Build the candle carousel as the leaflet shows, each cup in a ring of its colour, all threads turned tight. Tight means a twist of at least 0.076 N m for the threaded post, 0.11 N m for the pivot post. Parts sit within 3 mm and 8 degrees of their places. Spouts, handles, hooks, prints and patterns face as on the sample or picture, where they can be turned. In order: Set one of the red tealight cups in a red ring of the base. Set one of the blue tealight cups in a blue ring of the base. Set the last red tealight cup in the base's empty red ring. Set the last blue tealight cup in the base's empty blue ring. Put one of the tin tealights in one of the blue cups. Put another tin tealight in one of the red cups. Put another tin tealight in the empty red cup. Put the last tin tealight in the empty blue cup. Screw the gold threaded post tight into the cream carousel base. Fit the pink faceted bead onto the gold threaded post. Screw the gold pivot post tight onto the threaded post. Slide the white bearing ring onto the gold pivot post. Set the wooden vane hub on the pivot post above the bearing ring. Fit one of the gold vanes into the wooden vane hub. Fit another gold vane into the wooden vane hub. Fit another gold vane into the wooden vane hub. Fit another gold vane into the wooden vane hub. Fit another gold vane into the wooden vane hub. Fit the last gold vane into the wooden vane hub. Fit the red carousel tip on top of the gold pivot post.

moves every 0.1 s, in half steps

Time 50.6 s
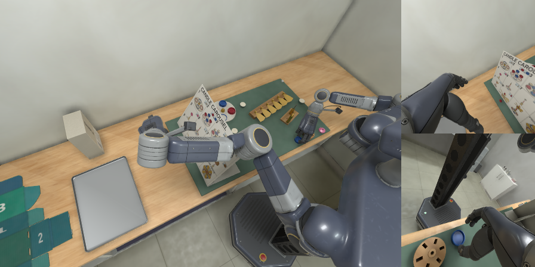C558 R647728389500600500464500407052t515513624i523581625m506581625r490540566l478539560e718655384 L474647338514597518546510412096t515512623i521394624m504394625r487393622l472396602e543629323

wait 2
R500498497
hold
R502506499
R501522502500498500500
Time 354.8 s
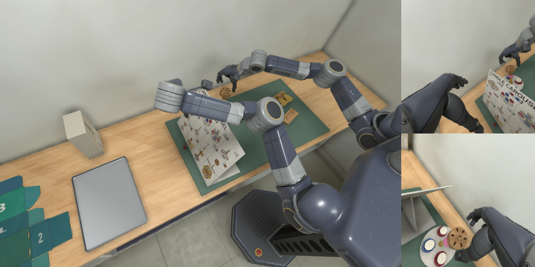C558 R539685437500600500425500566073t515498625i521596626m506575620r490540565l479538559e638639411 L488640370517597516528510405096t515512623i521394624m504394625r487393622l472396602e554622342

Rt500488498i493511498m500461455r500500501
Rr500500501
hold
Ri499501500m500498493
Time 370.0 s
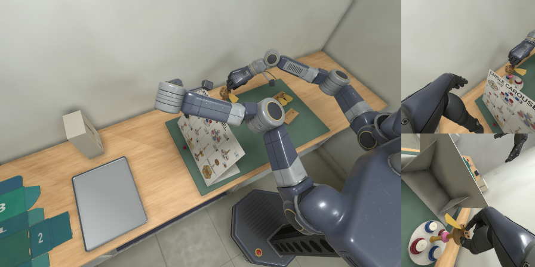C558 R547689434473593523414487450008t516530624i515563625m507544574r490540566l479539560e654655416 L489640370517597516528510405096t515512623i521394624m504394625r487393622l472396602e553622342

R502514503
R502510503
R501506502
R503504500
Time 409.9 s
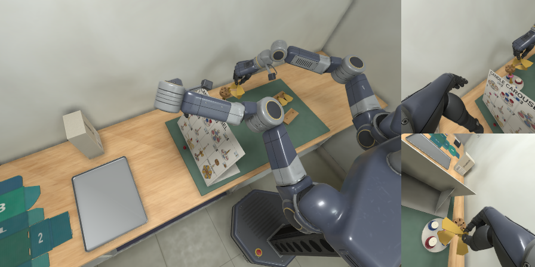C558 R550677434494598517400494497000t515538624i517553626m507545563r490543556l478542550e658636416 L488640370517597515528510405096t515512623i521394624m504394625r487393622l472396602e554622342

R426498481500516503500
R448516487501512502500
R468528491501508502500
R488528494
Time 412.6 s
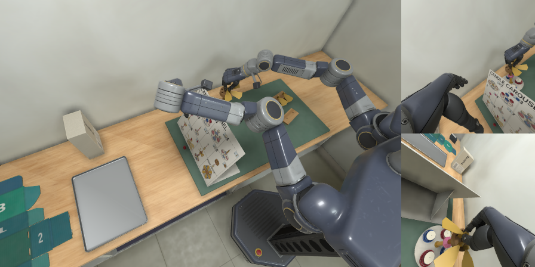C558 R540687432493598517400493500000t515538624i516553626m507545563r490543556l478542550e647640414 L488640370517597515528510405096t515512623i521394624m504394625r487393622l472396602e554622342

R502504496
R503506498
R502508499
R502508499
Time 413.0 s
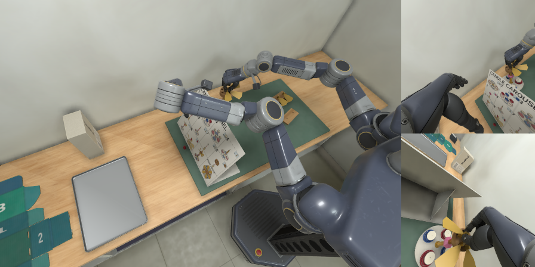C558 R540688431493598517400493500000t515538624i516553626m507545563r490543556l478542550e647640414 L488640370517597516528510405096t515512623i521394624m504394625r487393622l472396602e554622342

hold
R503506498499500498500
hold
R502504499
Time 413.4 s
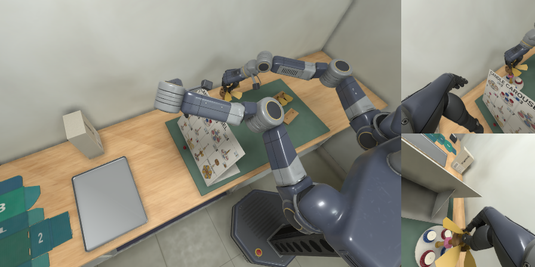C558 R540688431493598517400493500000t515538624i516553626m507545563r490543556l478542550e647641414 L488640370517597516528510405096t515512623i521394624m504394625r487393622l472396602e554622342

R503496498500500500500
R503486498e499490498
R502480499e500490497
R502480499e493492498
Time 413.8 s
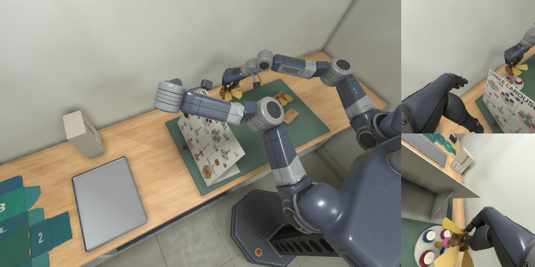C558 R540686431493598517400493500000t515538624i516553626m507545563r490543556l478542550e647639414 L488640370517597515528510405096t515512623i521394624m504394625r487393622l472396602e554622342

R502488496
R502494496
hold
R502498499
hold
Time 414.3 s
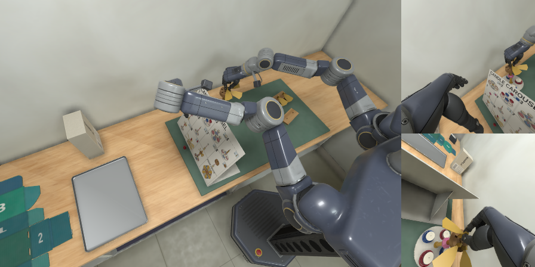C558 R540684431493598517400493500000t515538624i516553626m507545563r490543556l478542550e647638414 L488640370517597515528510405096t515512623i521394624m504394625r487393622l472396602e554622342

hold
R504506499498498507500
R506514501497496512500
R506512501499496508500
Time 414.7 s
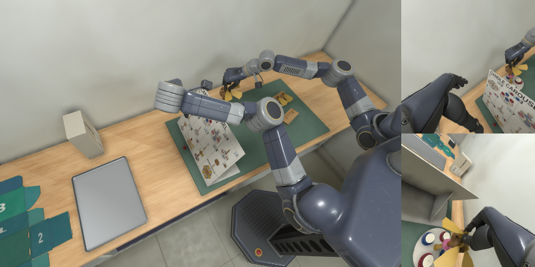C558 R540686432488598515401488499000t515538624i516553626m507545563r490543556l478542550e649641415 L488640370517597516528510405096t515512623i521394624m504394625r487393622l472396602e554622342

R504504499
R502502496
R500504497
R500508497
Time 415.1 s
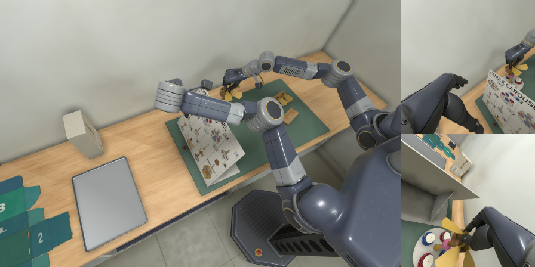C558 R540688431488598516401488498000t515538624i516553626m507545563r490543556l478542550e650642415 L488640370517597516528510405096t515512623i521394624m504394625r487393622l472396602e554622342

R500510497
R500506497
hold
hold
R502504499t503514495i503484493l500500501
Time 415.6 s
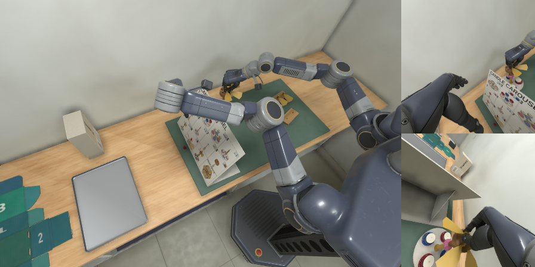C558 R540689431488598516401488498000t515538624i516553626m507545563r490543556l478542550e649643415 L488640370517597516528510405096t515512623i521394624m504394625r487393622l472396602e554622342

Rt504518493i504480491
hold
hold
R503506498l501500500
R503508498
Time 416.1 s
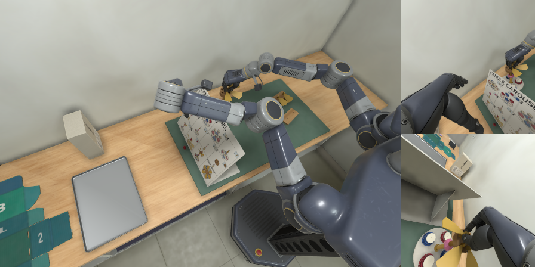C558 R540689431487598516401488498000t515539624i516552626m507545563r490543556l478542551e649643415 L488640370517597515528510405096t515512623i521394624m504394625r487393622l472396602e554622342

hold
R502504499500500500500
hold
hold
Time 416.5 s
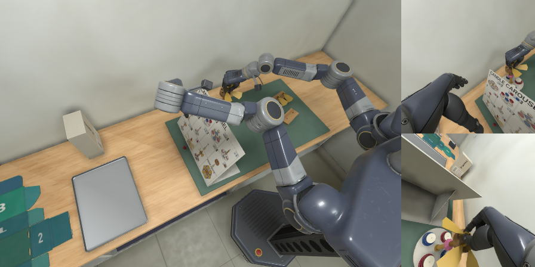C558 R540689431487598516401487498000t515539624i516552626m507545563r490543556l478542551e650643415 L488640370517597516528510405096t515512623i521394624m504394625r487393622l472396602e554622342

R503502500
R502500499
R502502499
R502508499
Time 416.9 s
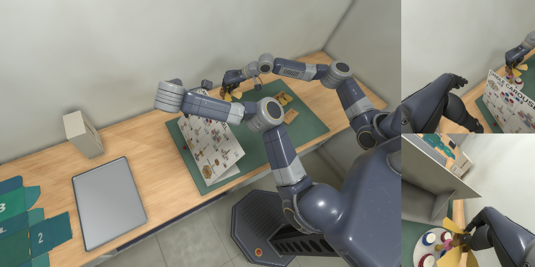C558 R540690431487598516401487498000t515539624i516552626m507545563r490543556l478542551e649643415 L488640370517597515528510405096t515512623i521394624m504394625r487393622l472396602e554622342

R502512499
R503516500
R503518500
R503518500
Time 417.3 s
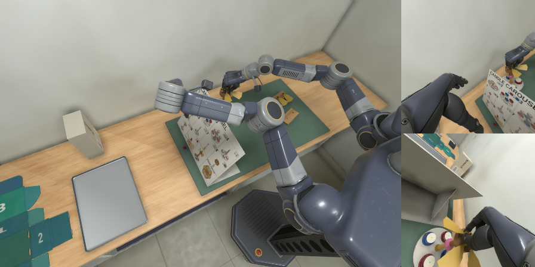C558 R540691432487598516401487498000t515539624i516552626m507545563r490543556l478542551e649645415 L488640370517597516528510405096t515512623i521394624m504394625r487393622l472396602e554622342

hold
hold
hold
hold
R503502498t502509497i502490496
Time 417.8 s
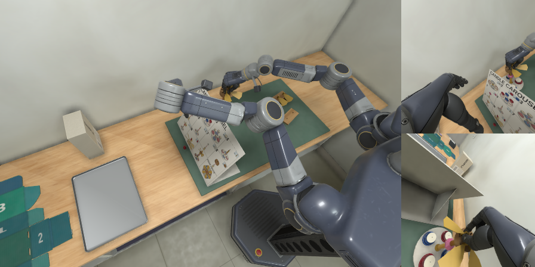C558 R540692432487598516401487498000t515539624i516553626m507545563r490543556l478542551e649645415 L488640370517597516528510405096t515512623i521394624m504394625r487393622l472396602e554622342

R503498498t500499500i500499500e494494499
Rt500498500i500501500
R503498498t500497500i500502500
Rt500497500i499503499
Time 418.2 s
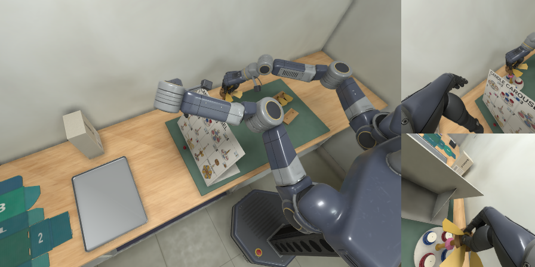C558 R540692432488598516401488498000t514535624i517553626m507545563r490543556l478542551e650644415 L488640370517597515528510405096t515512623i521394624m504394625r487393622l472396602e554622342

R502494499t501493500i499511499m500499503r500499502l500499501
R500482497t501493500i498514498m500499506r501497503l501498505
R503470498t500495500i499510498m500498507r500498506l500499503
R512472496t500500501i500504500m499500504r500499504l501498505
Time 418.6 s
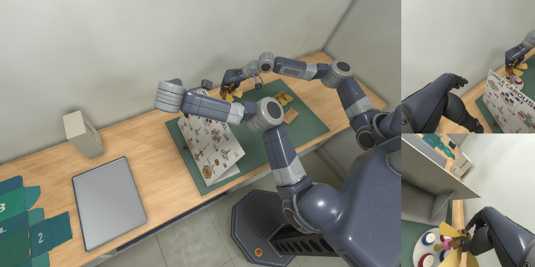C558 R540688432487598516401488498010t515529624i515564624m507544569r490540559l478540554e650643415 L488640370517597515528510405096t515512623i521394624m504394625r487393622l472396602e554622342

R520478497t500502500i500499501m499501503r500500503l501499504
R522488499m500500502r500500502
R519500498m500500502r500500502l500500502
R513510498m500500502r500500502l500500502
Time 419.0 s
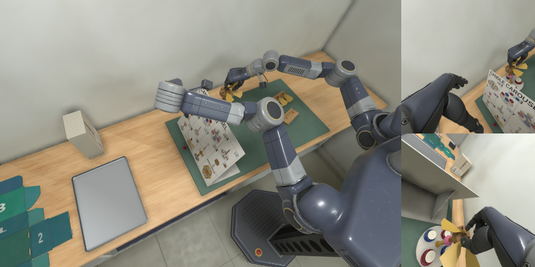C558 R544686431487598516401487498008t515531624i515564625m506544572r490540563l479539558e654641416 L488640370517597516528510405096t515512623i521394624m504394625r487393622l472396602e554622342

R505516496m500500502r500500502
R500516497m500500502r500500502
R502512499e497502500
R503514500r500500501
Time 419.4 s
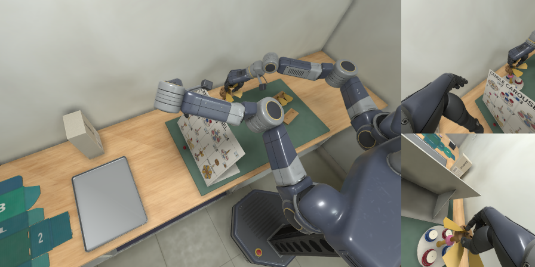C558 R544688431487598516401487498007t515531624i515563625m506544574r490540566l479539560e654642416 L488640370517597516528510405096t515512623i521394624m504394625r487393622l472396602e554622342

R503518500
R503522500
R503522500
hold
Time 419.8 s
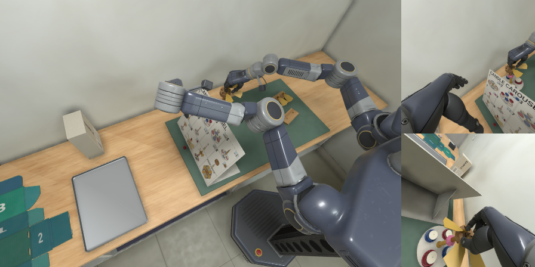C558 R544689431486598516401486498007t515531624i515563625m506544574r490540566l479539560e654643416 L488640370517597516528510405096t515512623i521394624m504394625r487393622l472396602e554622342

hold
hold
R504518502i500501501
hold
R506520501
R506522501
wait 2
R504516502
R504512502i500502501
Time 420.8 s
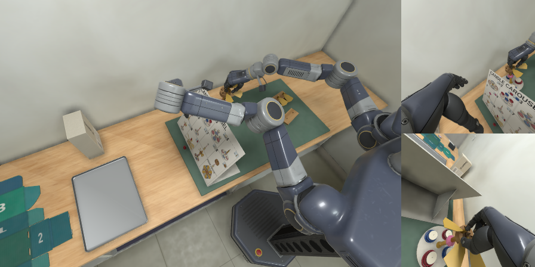C558 R544689431485598516401486498007t515531624i515563625m506544574r490540566l479539560e654643416 L488640370517597516528510405096t515512623i521394624m504394625r487393622l472396602e553622342

R504508502
R506506501
R506504501i499502501
R503502500
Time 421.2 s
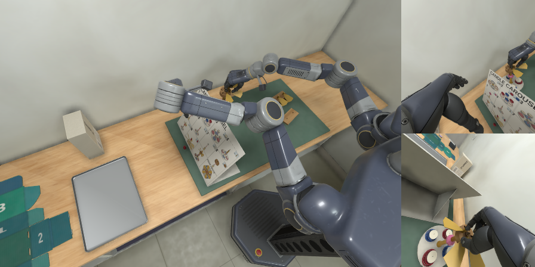C558 R544689431486598515401487498008t515531624i515564626m506544574r490540566l479539560e654643416 L488640370517597516528510405096t515512623i521394624m504394625r487393622l472396602e554622342

R503500500
R503498500
R506496501
R508492501i500500499
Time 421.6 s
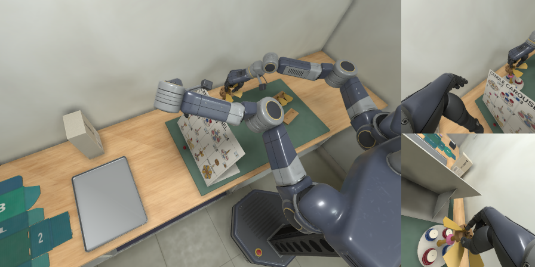C558 R545689432487598515401488498008t515531624i515565626m506544574r490540566l479539560e654642416 L488640370517597515528510405096t515512623i521394624m504394625r487393622l472396602e554622342

R524480505503496500500i500499499
R543472510503492500500
R565480516504488499500i500499500e554500505
R584496522506486498500e568510504
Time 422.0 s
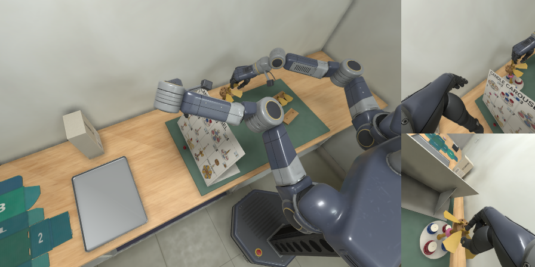C558 R553685434487598517401488492008t515531624i515563625m506544574r490540566l479539560e663642417 L488640370517597516528510405096t515512623i521394624m504394625r487393622l472396602e554621342

R592510526506482498500e577522500
R595522526506480498500
R595528526506478498500
R594534525508478497500e566540488
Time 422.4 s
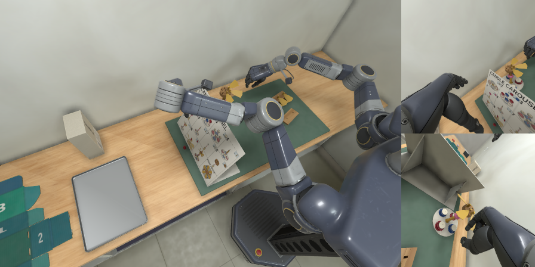C558 R574689441485597520403490477007t515531624i515563626m506544574r490540566l479539560e680649416 L488640370517597515528510405096t515512623i521394624m504394625r487393622l472396602e553622342

R591538524509476498500e556540485
R589542526509476498500e550544483
R588546524508476497500e547540480
R588548524509478496500e540536480
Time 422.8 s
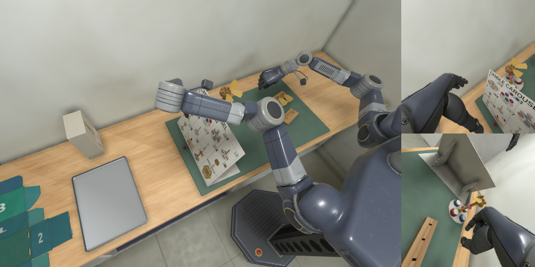C558 R594698446482596523409493459007t515531624i515563626m506544574r490540566l479539560e693658412 L489640370517597515528510405096t515512623i521394624m504394625r487393622l472396602e554622342

R585552524509478496500e534536479
R581556522508478497500e527536480
R573560520506482498500e521532482
R563562518506484498500e515530484
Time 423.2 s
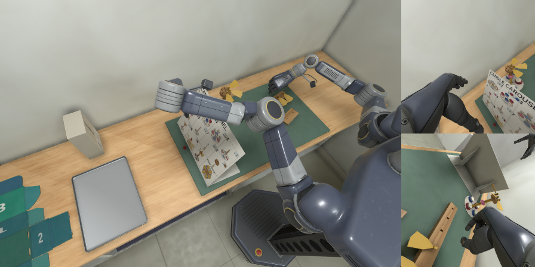C558 R610709451480595526415497447007t515531624i515563626m506544574r490540566l479539560e701666407 L488640370517597515528510405096t515512623i521394624m504394625r487393622l472396602e554621342

R548558511506488498500e507526490
R533550508503492498500
R518536504502496499500
R504522499
